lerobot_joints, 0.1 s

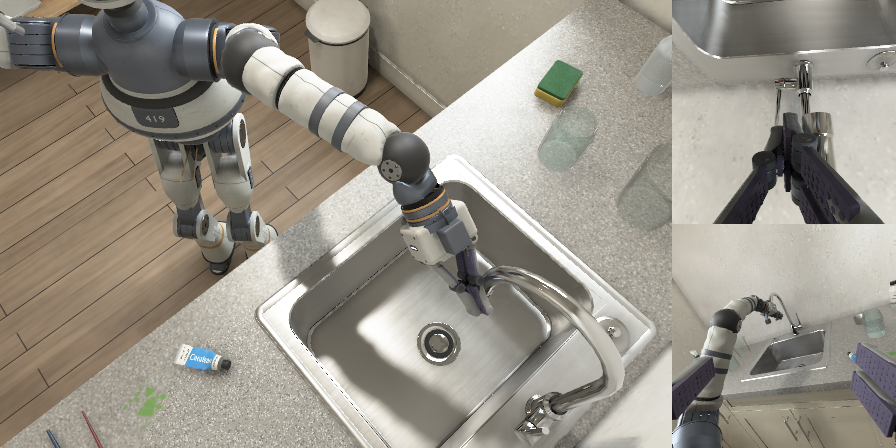R joints 141 86 103 139 -45 -35 -150, 226 -103 1255, 42 90 -7, 81 -41 -42, 120. L joints 143 7 -62 65 58 -39 -30, 502 617 1136, 60 50 -63, -64 77 0, 0. Torso joints 444. Camera 743 463 1864, -43 -6 -90, -8 100 -3
{"right_j1.pos": 141.2, "right_j2.pos": 85.8, "right_j3.pos": 102.5, "right_j4.pos": 139.0, "right_j5.pos": -45.2, "right_j6.pos": -34.8, "right_j7.pos": -150.1, "right_grip.pos": 100, "left_j1.pos": 143.0, "left_j2.pos": 7.3, "left_j3.pos": -62.1, "left_j4.pos": 64.8, "left_j5.pos": 57.6, "left_j6.pos": -39.1, "left_j7.pos": -29.8, "left_grip.pos": 0, "t1.pos": 444.0}

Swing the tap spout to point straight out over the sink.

{"right_j1.pos": 141.2, "right_j2.pos": 85.8, "right_j3.pos": 102.5, "right_j4.pos": 139.0, "right_j5.pos": -45.3, "right_j6.pos": -34.8, "right_j7.pos": -150.0, "right_grip.pos": 100, "left_j1.pos": 143.2, "left_j2.pos": 7.5, "left_j3.pos": -62.1, "left_j4.pos": 65.0, "left_j5.pos": 57.5, "left_j6.pos": -39.1, "left_j7.pos": -30.0, "left_grip.pos": 0, "t1.pos": 443.8}
